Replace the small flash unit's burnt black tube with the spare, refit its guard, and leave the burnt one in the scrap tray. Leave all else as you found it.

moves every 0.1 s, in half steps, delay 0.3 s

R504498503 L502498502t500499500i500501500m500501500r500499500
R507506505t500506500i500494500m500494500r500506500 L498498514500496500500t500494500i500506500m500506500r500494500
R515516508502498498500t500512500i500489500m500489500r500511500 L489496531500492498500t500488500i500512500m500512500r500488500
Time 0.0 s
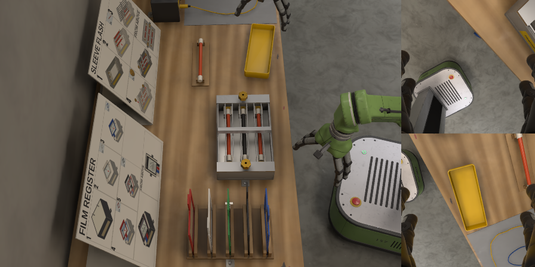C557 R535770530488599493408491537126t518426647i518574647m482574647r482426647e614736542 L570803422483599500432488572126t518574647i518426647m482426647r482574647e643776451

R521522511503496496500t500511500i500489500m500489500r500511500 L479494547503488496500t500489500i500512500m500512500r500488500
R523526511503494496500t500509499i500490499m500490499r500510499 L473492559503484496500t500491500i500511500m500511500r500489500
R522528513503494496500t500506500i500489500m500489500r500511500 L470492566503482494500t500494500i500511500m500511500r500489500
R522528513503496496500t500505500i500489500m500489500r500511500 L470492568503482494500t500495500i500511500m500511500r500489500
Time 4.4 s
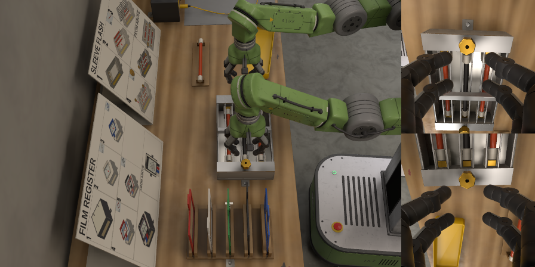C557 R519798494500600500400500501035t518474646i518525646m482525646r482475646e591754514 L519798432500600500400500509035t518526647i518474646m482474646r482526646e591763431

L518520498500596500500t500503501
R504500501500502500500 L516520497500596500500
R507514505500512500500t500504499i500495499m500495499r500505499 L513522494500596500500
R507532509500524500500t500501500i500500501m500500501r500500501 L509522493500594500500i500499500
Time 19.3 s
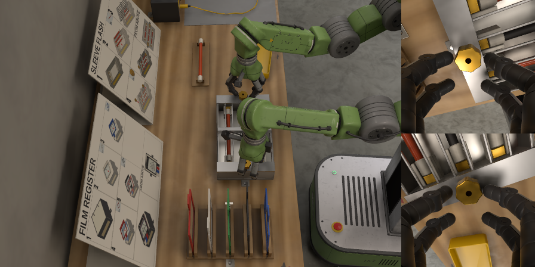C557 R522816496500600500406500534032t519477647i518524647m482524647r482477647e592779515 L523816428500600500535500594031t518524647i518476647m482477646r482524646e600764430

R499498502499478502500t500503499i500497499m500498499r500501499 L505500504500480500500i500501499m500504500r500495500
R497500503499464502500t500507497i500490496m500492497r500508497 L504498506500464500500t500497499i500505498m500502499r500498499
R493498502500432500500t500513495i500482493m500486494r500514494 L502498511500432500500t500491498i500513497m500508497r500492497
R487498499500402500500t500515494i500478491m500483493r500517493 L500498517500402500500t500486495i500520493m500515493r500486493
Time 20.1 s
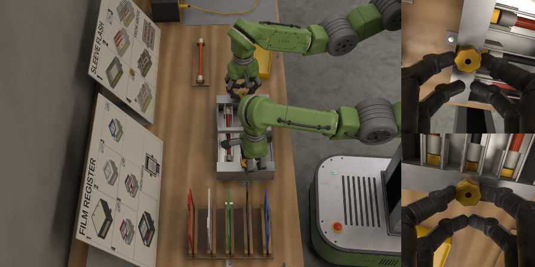C557 R518817496500600500408500460022t519482647i518519647m482506642r482494642e590775515 L523817432500600500461500592022t518519646i518480647m482494641r482506641e599768431

R497496486499386502500 L486498508500386500500
R499496485500386500500 L486498503499384502500
R504498484500386500500 L487496499499384502500
R508496484500384500500 L486496497502386501500
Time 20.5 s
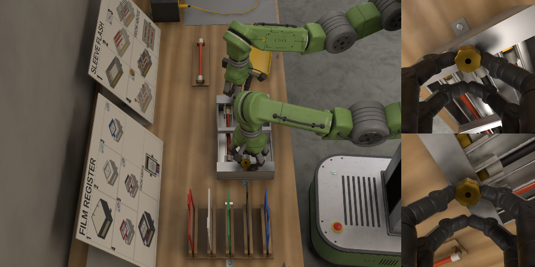C557 R515816493500600500472500404022t519482646i518520647m482506642r482494642e588771513 L520817434500600500404500530022t519518646i518480646m482494642r482506642e596772431

R512496485500384500500e506478496 L488498493502386501500
R515498489499386502500e508480497 L491498490500386500500
R518498492499386502500 L494496487500386500500
R520496493500386500500e504496500 L497496486500384500500e487504495
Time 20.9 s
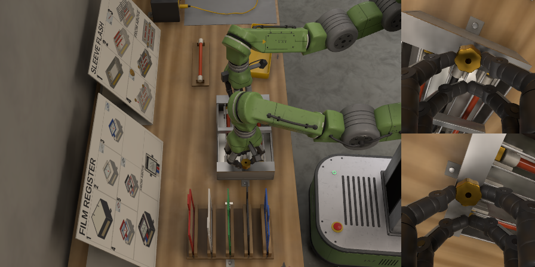C557 R516816489500600500556500417022t519482647i518519647m482506642r482494642e589767512 L516816433500600500416500446022t519519646i518481646m482494642r482506642e591775431

R520498497502386501500e501502498 L499498485500384500500e493496495
R523498502502386501500e503504499 L504498484500386500500e496496494
R521496506500386500500e504504501 L508498486500386500500e500498494
R520496510500384500500e501504503 L511498487500386500500e502500494
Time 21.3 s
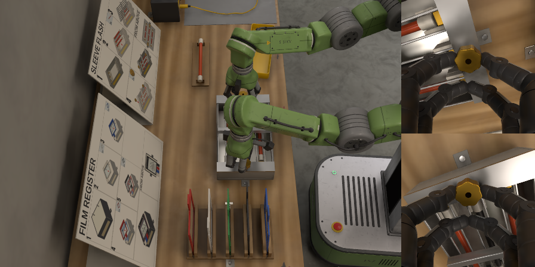C557 R519816487500600500599500489022t519482646i518519647m482506642r482494642e592766512 L514816430500600500489500401022t519519646i518481646m482494642r482506642e589777430

R518498513499386502500 L515496489500386500500
R515498516499386502500 L516496491500386500500
R512496519500386500500 L519498494500386500500
R507496520500386500500 L520498497500386500500
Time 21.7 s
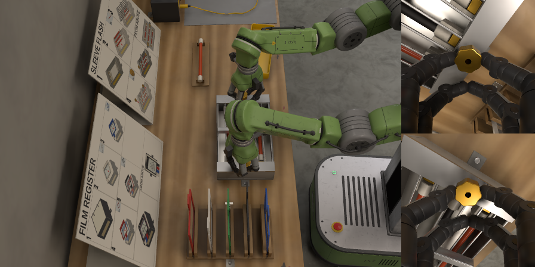C557 R523816488500600500572500569022t519482647i518519647m482506642r482494642e596768513 L516816426499600500569500427022t519519646i518481646m482494642r482506642e590777429

R503498520500384500500 L521498501502386501500
R501498520502388501500t500511496i500483494m500495498r500505498 L519498505502390501500t500489496i501517494m500505498r500495498
R498496516499412502500t500504499i500494499m500498500r500502500 L515498506500412500500t500496499i500506499m500502500r500498500
R498496512500442500500t500499500i500501500m500501500r500499500 L511498506501442498500t500501500i500499500m500499500r500501500
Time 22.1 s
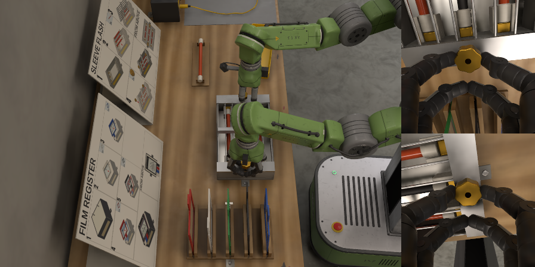C557 R524816492500600499493501600022t519482647i518519647m482506642r482494642e598764515 L519816425499600500600501506022t519519646i518481646m482494642r482506642e592782428

R501498503500494500500t500499500i500501500m500501500r500499500 L503498503500494500500t500501500i500499500m500499500r500501500
R504498495500544500500t500499500i500502500m500502500r500498500 L496498500500544500500t500502500i500499500m500498500r500502500
R506498489500582500500t500499500i500503500m500502500r500498500 L490498498500580500500t500502500i500498500m500498500r500502500
R506498485500606500500t500496499i500505500m500508501r500492501 L488498498500600500500t500505500i500495500m500492501r500508501
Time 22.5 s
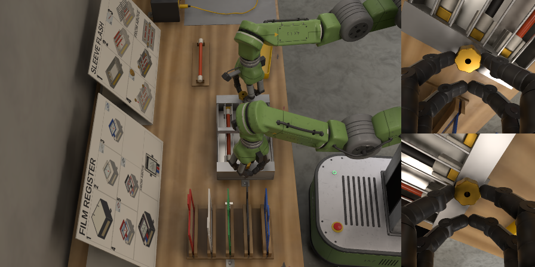C557 R524816494500600500454500589026t519479647i518520647m482507642r482493642e598762515 L521816426499600500589500545026t518520647i518479647m482492643r482507643e593782429

R502500484500614500500t500496499i500503500m500512503r500489503 L487498501500608500500t500503499m500488502r500512502
R497500484500614500500m500512503r500488503 L485498505499608502500t500502500i500498500m500488503r500513503
R494498487500614500500t499500500m500509503r500491503 L486496508499608502500i500501499m500491502r500510502
R492498488500614500500m500506502r500494502 L489496511497608501500m500494502r500506502
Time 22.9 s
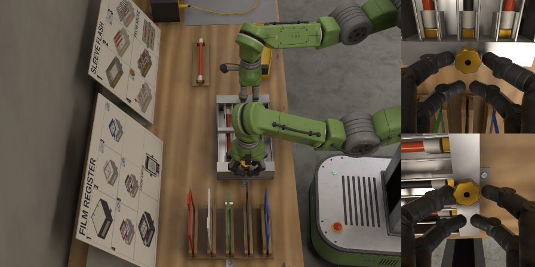C557 R524816491500600500525500597033t519476647i518524647m482514643r482486643e597766514 L518816425500600500597500477033t518524647i518475647m482486644r482514644e591778428

R488498491500616500500 L492498514498608499500i500501500
R487498495500616500500 L496498516500608500500
R485498499500614500500i500500499r500499500 L498498516500608500500r500501500
R485498501499614502500m500501500r500499500 L502498518500608500500
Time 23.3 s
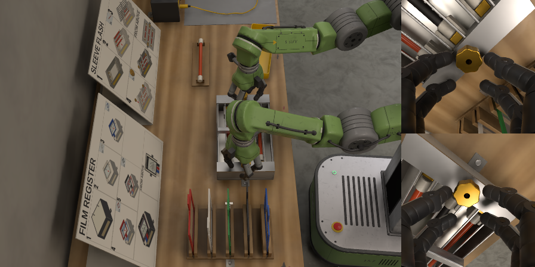C557 R522816488500600500590500543033t518475647i518524647m482523646r482477646e594769512 L515816428500600500549500413033t518525647i518476646m482477646r482524646e590774429

R485498505499614502500 L506498519499608502500
R488498510500614500500 L508498518499608502500
R491498514500614500500 L511496515500608500500
R492500514500614500500 L515498512500608500500
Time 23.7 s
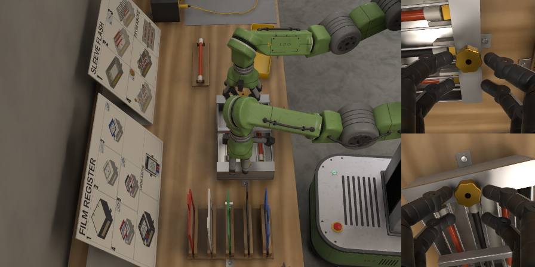C557 R518816488500600500591500458033t518475647i518524646m482524647r482476646e590771511 L515816431500600500468500405033t518525647i518475647m482476646r482524646e591771431

R496500516500614500500 L515498510500608500500
R497498518500616500500 L519498507498608499500
R501498520500616500500 L519498505498608499500
R506498517499614502500 L519500501500608500500
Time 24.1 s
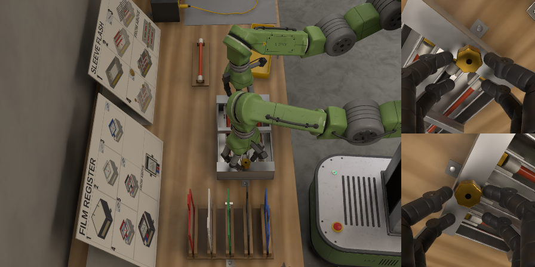C557 R516816491500600500526500403033t518475647i518524646m482524647r482476646e587773512 L517816434500600500409500459033t518525647i518475647m482476646r482524646e594768431

R511498517499614502500 L519500496500608500500
R513498516500614500500 L517498494500608500500
R517498513498614499500 L514498490500608500500e510500497
R518500509498614499500e500514504 L513498488500608500500e506508496
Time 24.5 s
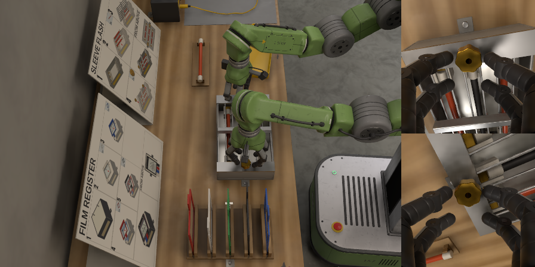C557 R516816494499600500442500418033t518475647i518524646m482524647r482476646e588777514 L521816434500600500408500540033t518525647i518475647m482476646r482524646e598765431

R518500505501614498500e501502503 L509498486500608500500e504508495
R519496501500614500500e503498499 L506496485500608500500e500504496
R520500497500614500500 L504500484498608499500e498498495
R519498496500606500500 L501498485497602501500
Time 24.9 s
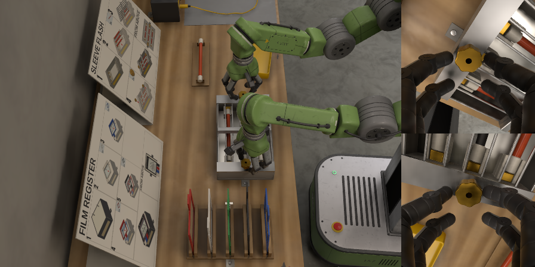C557 R519816496500600500400500492033t518475647i518524646m482524647r482476646e590780515 L523816431499600500467499594033t518525647i518475647m482476646r482524646e600765430

R511498498500566500500e508492501 L501498492500564500500e499494497
R506498500500522500500 Le496498499
L502500501500502500500
hold
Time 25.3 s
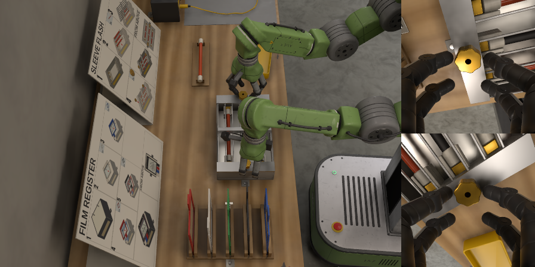C557 R522816495500600500420500560033t518475647i518524646m482524647r482476646e592781515 L523816428500600500534500594033t518525647i518475647m482476646r482524646e600765430

Rt500503500i500498500m500497500r500502500 Lt500497500i500503500m500503500r500498500
Rt500505500i500492500m500495500r500505500 Lt500495500i500506500m500505500r500495500
R500500500500498500500t500505500i500496500 Lt500495500
R500500500500494500500t500505500i500496500m500495500r500505500 L504498501500496500500t500495500i500506500m500505500r500495500
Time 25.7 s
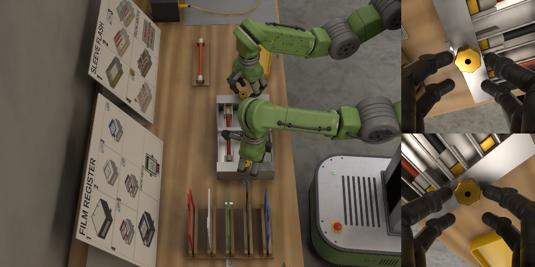C557 R523816495500600500421500561032t518476647i518524646m482524647r482476646e593780515 L523816428500600500535500594032t518524647i518476647m482476647r482524646e600764430

R501498503500490500500t501500500i500501500m500495500r500505500 L504498501500490500500t500497500i500501499m500505500r500495500
R500498504500480500500t500501500i500499500m500498500r500502500 L503500503500478500500t500500499r500495500
R496498505500464500500t500506498i500491498m500494498r500506498 L504500506500462500500t500494498i500509497m500506498r500494498
R492498505500432500500t500512496i500484495m500487495r500513495 L502498511500432500500t500489496i500517494m500512495r500489495
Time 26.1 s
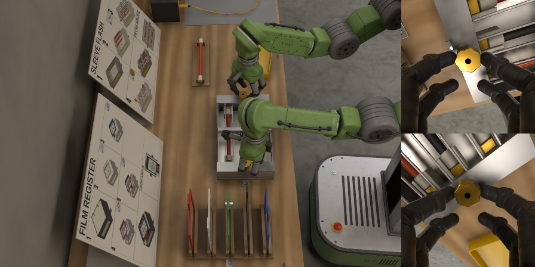C557 R522816495500600500418500557026t518479647i518521647m482518647r482482646e592780515 L523816428500600500532500595025t518520647i518479647m482482647r482518646e600765430

R488498504500402500500t500516494i500480492m500483492r500517492 L501498515500402500500t500484494i500523491m500517492r500484492
R487498501499388502500t500515494m500487494r500513494 L497498518500388500500i500521492m500513494r500487494
R485498499499386502500t500516494i500479491m500491496r500508496 L494498517499386502500t500484494i500522492r500492497
R485498494500386500500m500492497r500507497 L491496514499386502500
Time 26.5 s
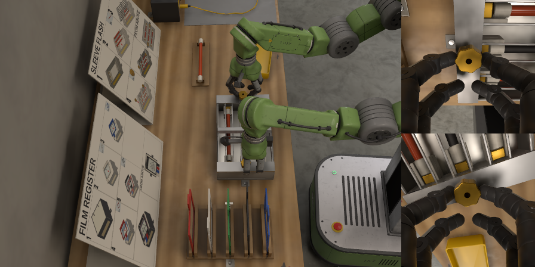C557 R520816496500600500401500511022t518481647i518519646m482507642r482493642e591778515 L524816430500600500482500598022t518519647i518481646m482494642r482507642e600767430

R486496491500384500500 L489498511500384500500
R490496488500384500500i500479492 L486498508500384500500
R494498487499386502500 L485498505500386500500
R497496484499386502500 L485498501502386501500
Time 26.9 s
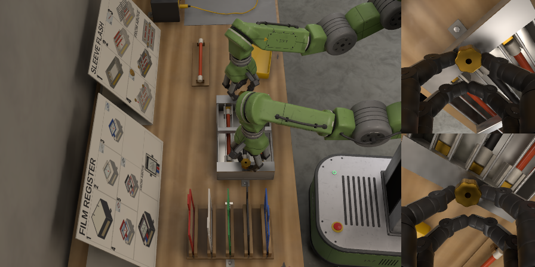C557 R516816495500600500428500431022t519482647i518519646m482506642r482494642e589774514 L521816434500600500413500549022t518519647i518481647m482494642r482506642e597772431

R502496484500386500500 L486498497501386503500
R504498484500386500500 L488498493500386500500
R508498484500386500500 L489498489500384500500
R514496486500386500500e500494496 L492498486500386500500e484504496
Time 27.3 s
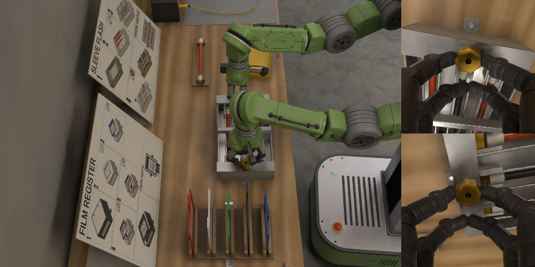C557 R515816491500600500507500400022t519482647i518519647m482506642r482494642e588770513 L517816434499600500406499465022t518519647i518481647m482494642r482506642e592775431

R515496489500386500500e501502498 L495498485500386500500e491496495
R518498492499386502500e501504498 L500496483499386502500e494498493
R521498495499386502500e504504500 L505496482499386502500e496502494
R522496500500386500500 L506498483500386500500
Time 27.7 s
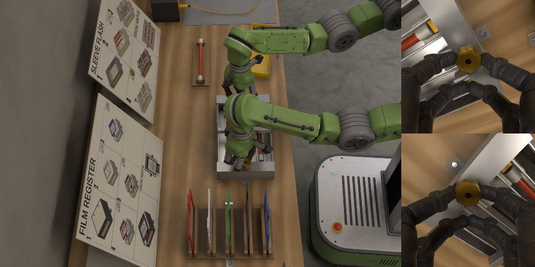C557 R517816488500600500581500441022t519482647i518519647m482506642r482494642e589769511 L515816431500600500467500406022t518519647i518481647m482494642r482506642e589776430

R520498503500384500500 L510498485500386500500
R519498507500386500500 L513498488500386500500
R519496512500386500500 L517498489500386500500
R516498515500386500500 L518498492500386500500
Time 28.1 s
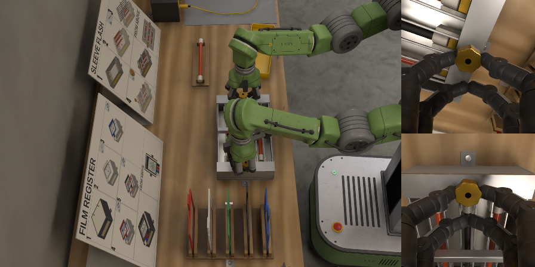C557 R521816487500600500597500524021t519482647i518519647m482506642r482494642e593769512 L515816427500600500551500414022t518518646i518480647m482494642r482506642e589778429

R513498518500386500500 L519498496500386500500
R510498519499384502500 L521498501500386500500
R506498519499390502500t500511496i500484494m500494498r500506498 L520498503500390500500t500489496i499517494m500505498r500495498
R503498516500410500500t500504498i500494498m500498499r500502499 L515498506500410500500t500496499i500506498m500502499r500498499
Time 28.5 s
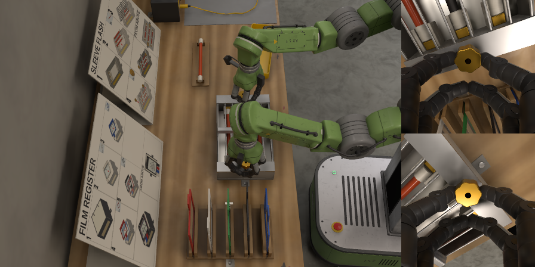C557 R524816490500600500544500590021t519482647i518519647m482506642r482494642e596766513 L518816425500600500599500484022t518518647i518481647m482494642r482506642e591782428

R500498511502442501500t500499500i500501500m500501500r500499500 L511498506500442500500t500501500i500499500m500499500r500501500
R501498503500494500500t500499500i500502500m500501500r500499500 L504498501500494500500t500501500i500499500m500499500
R502498494500544500500t500499500i500502500m500502500r500498500 L496498499500544500500t500502500i500499500m500498500r500502500
R502498490500578500500t500499500i500502500m500502500r500498500 L488498498500582500500t500502500i500498500m500498500r500502500
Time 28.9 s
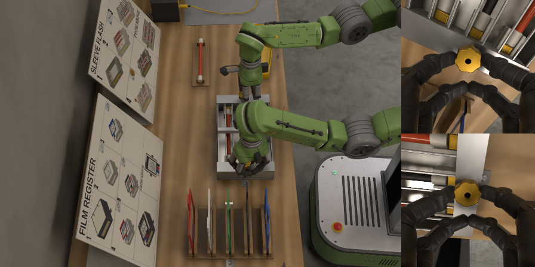C557 R524816493500600500479500598024t519480647i518519647m482506643r482493642e598764515 L521816426499600500588501548024t518520647i518479647m482494642r482507642e594782429

R501498487500598500500t500495499i500505500m500508501r500492501 L485498499500604500500t500505500i500495500m500492501r500508501
R497498486500606500500m500513503r500489503 L486498503500610500500t500503500i500497500m500488503r500512503
R495500485500606500500i500502500m500513503r500488503 L487498506500610500500i500499499m500487503r500512503
R492498488500606500500t500501500m500510503r500491503 L488496510499612502500m500490503r500509503
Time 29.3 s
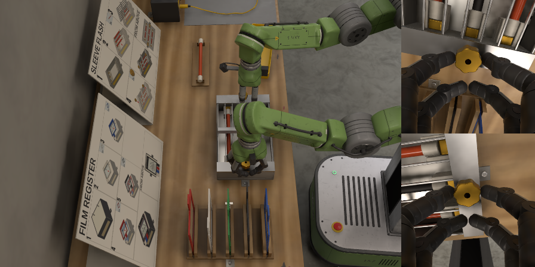C557 R524816491500600500530500595030t519477647i518523647m482509643r482490643e597766514 L519816425500600500600500496030t518523647i518477647m482490643r482510643e592779428

R490498492500606500500r500494502 L489496513499612502500r500506502
R489498496500606500500m500503501 L492498514498612499500m500497501
R485498499499606502500 L496498516498612499500
R484498503499606502500r500499500 L500498517500612500500m500499500
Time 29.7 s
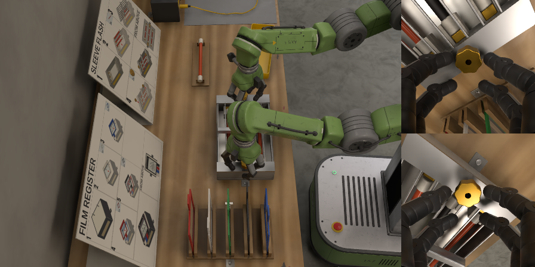C557 R522816488500600500590500543034t519475646i518525647m482523646r482478646e593769512 L516816427500600500563500422033t518524647i518476646m482477646r482522646e590775429

R487498506500606500500m500501500 L502498518500612500500
R489498507500606500500 L506498517499612502500
R490498509500606500500 L509498516500610500500
R492498514500606500500 L513498516500610500500
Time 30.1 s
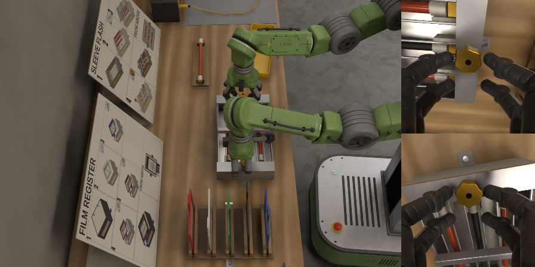C557 R518816488500600500593500464033t519476646i518525647m482524647r482476647e590771511 L515816430500600500482500402033t518524647i518476646m482476646r482524647e590771430

R494498515499604502500 L517498513500612500500
R496498516499604502500 L518498509500612500500
R500498517500606500500 L517498506500612500500
R504498519500606500500 L518498503500612500500
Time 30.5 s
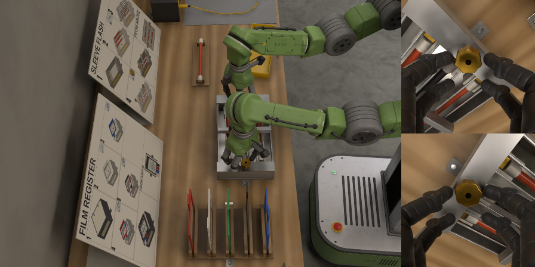C557 R515816490500600500539500408033t519476646i518525647m482524647r482476647e587773512 L517816433500600500414500449033t518524647i518476646m482476646r482524647e593768431

R506500517500606500500 L520498499498612499500
R510500514500606500500 L519498494498612499500
R512498513500606500500 L516498491500612500500e512496496
R515498512500606500500e501512503 L515498489500612500500e508508495
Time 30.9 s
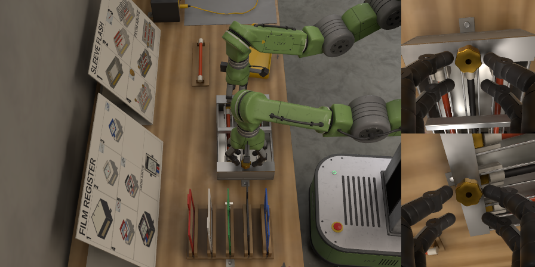C557 R516816494500600500460500408033t519476646i518525647m482524647r482476647e587776513 L520816434500600500405500531033t518524647i518476646m482476646r482524647e597765431

R515498510500598500500 L511498487500604500500e506512496
R511498506500560500500e501506503 L507500492500564500500e501508498
R506500502500520500500 L504500500500522500500
L502498501
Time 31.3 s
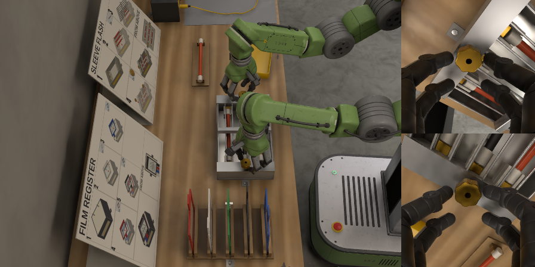C557 R518816496500600500407500464033t519476646i518525647m482524647r482476647e589779514 L523816431499600500460500591033t518524647i518476646m482476646r482524647e600766431

hold
R502498501t500502500i500497500m500497500r500503500 Lt500496500i500502500m500502500r500497500
Rt500504500i500495500m500495500r500505500 Lt500494500i500505500m500505500r500495500
R502498501498498499500t500504500i500495500m500495500r500505500 L502498501500498500500t500494500r500495500
R502498501498494499500t500504500i500495500m500495500r500505500 L501498503500494500500i500504500m500504500r500495500
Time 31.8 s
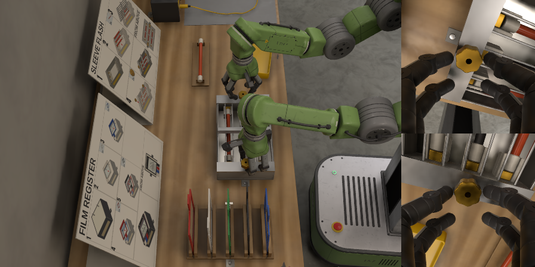C557 R518816496500600500404500472033t519476646i518525647m482524647r482476647e589780514 L523816431499600500469500595033t518524647i518476646m482476646r482524647e600766430

R502496501500490500500t500499500i500494500m500495500r500505500 L501500503498490499500t500500499i500505500m500505500r500495500
R500498500500480500500t500503499i500495498m500496498r500504498 L501500503500480500500i500500501
R496498499500464500500t500508497i500487495m500490496r500510496 L500498504500464500500t500492498i500507498m500506498r500493498
R493498495500434500500t500514495i500480491m500484493r500516493 L496498509500434500500t500486496i500514494m500512495r500487494
